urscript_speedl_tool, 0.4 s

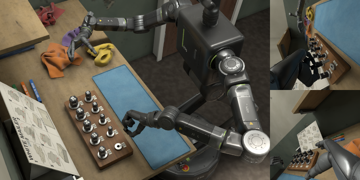R -217 1080 1139, 42 23 -88, -88 -14 -45, 96, tips 15 -12 123, 21 106 124, 4 106 125, -13 107 122, -28 104 102. L -6 1097 712, -63 70 -32, 45 -1 -89, 4, tips 18 -33 106, 19 -59 108, 7 -45 63, -10 -43 56, -22 -42 51. Base. Camera 1227, 2 76 65, 100 -3 0

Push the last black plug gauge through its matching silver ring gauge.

speedl(in_tool([0.001, -0.001, 0.000, 0.00, 0.00, 0.00]), a=5) # right
rq_move(0) # right
set_thumb([0.000, 0.000, 0.000]) # right
set_index([0.000, 0.000, 0.000]) # right
set_middle([0.000, 0.000, 0.000]) # right
set_ring([0.000, 0.000, 0.000]) # right
set_little([0.000, 0.000, 0.000]) # right
speedl(in_tool([-0.021, 0.005, 0.046, 0.02, -0.79, 0.05]), a=5) # left
rq_move(254) # left
set_thumb([0.000, 0.000, 0.000]) # left
set_index([0.000, 0.000, 0.000]) # left
set_middle([0.000, 0.000, 0.000]) # left
set_ring([0.000, 0.000, 0.000]) # left
set_little([0.000, 0.000, 0.000]) # left
set_base([0.000, 0.000, 0.000])
